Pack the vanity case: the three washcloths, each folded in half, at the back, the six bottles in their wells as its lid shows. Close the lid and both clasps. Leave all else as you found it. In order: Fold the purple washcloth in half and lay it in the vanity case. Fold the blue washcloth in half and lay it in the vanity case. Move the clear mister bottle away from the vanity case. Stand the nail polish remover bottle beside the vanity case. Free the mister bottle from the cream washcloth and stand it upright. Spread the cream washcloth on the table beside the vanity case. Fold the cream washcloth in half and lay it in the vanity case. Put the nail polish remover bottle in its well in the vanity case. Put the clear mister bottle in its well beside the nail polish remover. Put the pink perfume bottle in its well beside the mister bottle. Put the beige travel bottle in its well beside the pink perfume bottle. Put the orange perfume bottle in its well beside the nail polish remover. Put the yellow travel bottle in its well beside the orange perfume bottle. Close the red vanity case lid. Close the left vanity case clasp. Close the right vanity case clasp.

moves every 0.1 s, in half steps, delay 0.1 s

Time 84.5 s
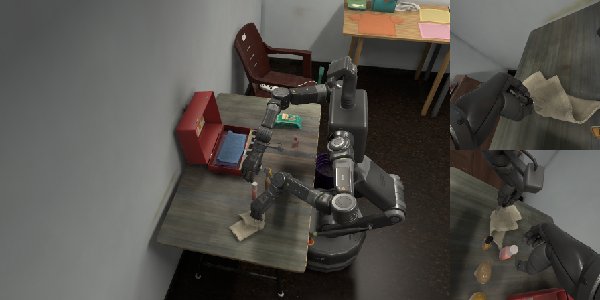C545 R524845549500600500445500417045t515517624i521577625m504577625r488578622l472579609e563798644 L527855505501600500589500545018t516472625i522440626m504438625r487445621l472443609e604788462

R504526492
R503516497
hold
R503500501
hold
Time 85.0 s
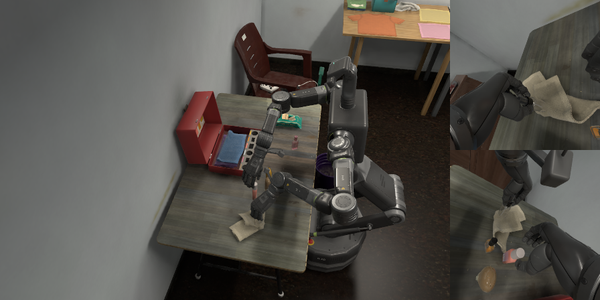C545 R525849548500600500445500417045t515517624i521577625m504577625r488578622l472579609e563800643 L527855505501600500589500545018t516472625i522440626m504438625r487445621l472443609e604788462

hold
hold
hold
R501498504
hold
R501498504
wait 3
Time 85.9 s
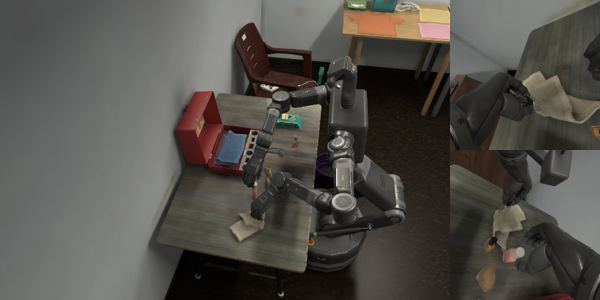C545 R525849548500600500445500417045t515517624i521577625m504577625r488578622l472579609e563800643 L527855505501600500589500545018t516472625i522440626m504438625r487445621l472443609e604788462

R503502501
R501508502
R501518502
R500524500
R502528499
R502526499
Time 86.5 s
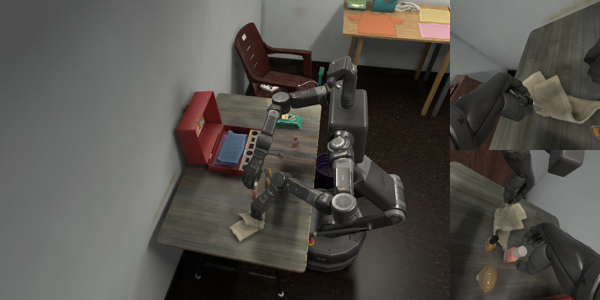C545 R524853548500600500445500417045t515517624i521577625m504577625r488578622l472579609e563803643 L527855505501600500589500545018t516472625i522440626m504438625r487445621l472443609e604788462

R500520500
R501512502
R503504501
hold
hold
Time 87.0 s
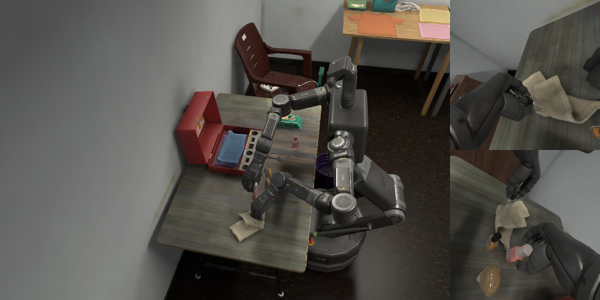C545 R524858548500600500445500417045t515517624i521577625m504577625r488578622l472579609e564806643 L527855505501600500589500545018t516472625i522440626m504438625r487445621l472443609e604788462

Rt500507500i500496500m500495500r500495500l500494500
hold
Ri500496500m500495500r500494500l500494500
Rt500504500i500496500m500495500r500494500l501494500
Rt500504500m500495500r500494500l501495500
Rt500504500i500496500m500495500r500494500l500495500
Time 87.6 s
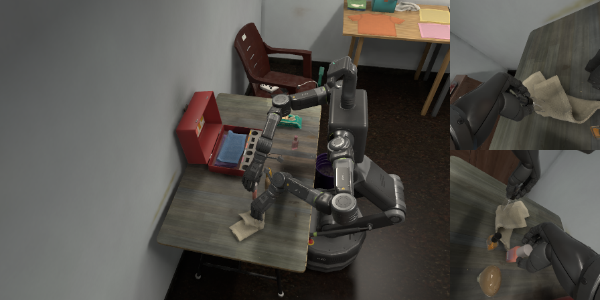C545 R524858548500600500445500417031t515525624i521571625m504570625r488570622l472570609e564806643 L527855505501600500589500545018t516472625i522440626m504438625r487445621l472443609e604788462

Rt500504500i500497500m500495500r500494500l500495500
Rt500504500i500496500m500495500r500494500l500495500
Rt500505500i500497500m500495500r500494500l500495500
Rt500499500i500496501m500500499r500494500l500495500
Ri500496500m500501499r500494499l500495500
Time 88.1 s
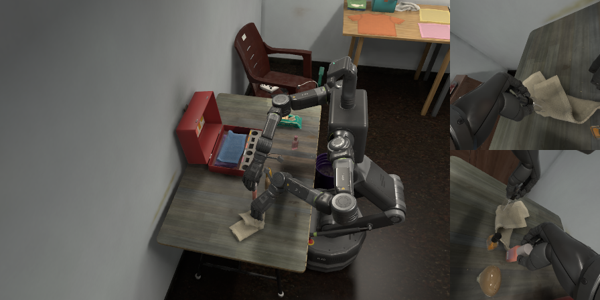C545 R524858548500600500445500417021t515529625i521566625m504564626r488561622l472563609e564806643 L527855505501600500589500545018t516472625i522440626m504438625r487445621l472443609e604788462

Ri500495500r500494499l500495500
Rt501508498i500497499m500499500r500501500l500501500
Rt502519495i500494498m500496499
Ri500494498
Ri500491497m500495498
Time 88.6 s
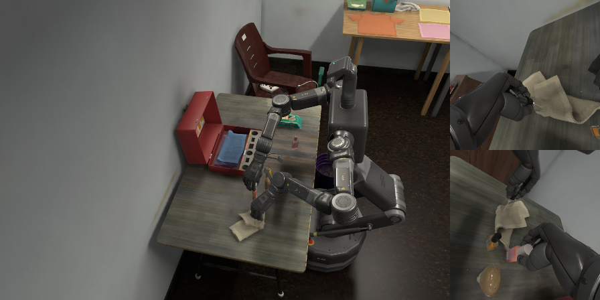C545 R524858548500600500445500417019t515530624i521564626m504564625r488557622l472560609e564806643 L527855505501600500589499545018t516472625i522440626m504438625r487445621l472443609e604788462

Rt501517495i499488497m500494498
Rt502520493i499487496m500493498
hold
Rt502521493i499487495m501492497l500499500
hold
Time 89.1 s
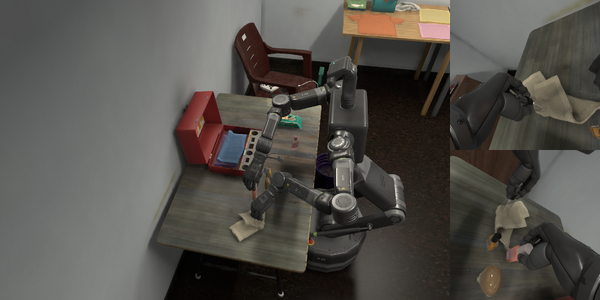C545 R524858548500600500445500417017t515532624i521564626m503564625r488558622l472561609e564806643 L527855505501600500589500545018t516472625i522440626m504438625r487445621l472443609e604788462

hold
hold
Lm501505498
hold
hold
L501500502
